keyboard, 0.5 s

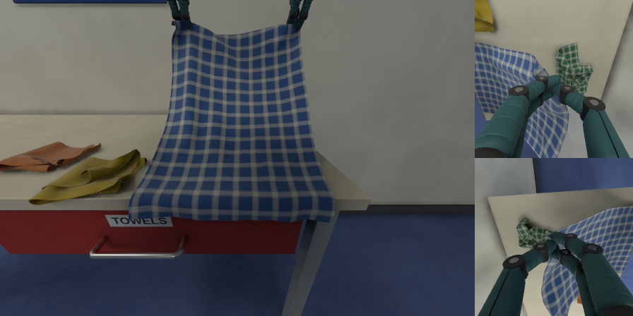R 141 -137 495, -1 97 24, 0 24 -97, 0, tips 0 -5 146, 12 6 149, -12 -2 146. L -131 -137 496, 0 97 24, 0 -24 97, 0, tips 0 5 145, 12 2 145, -12 -6 148. Base. Head 0 26. Camera 976, 0 44 90, 100 0 0

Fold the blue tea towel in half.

R> r3 w1 L> a1 r3 w1
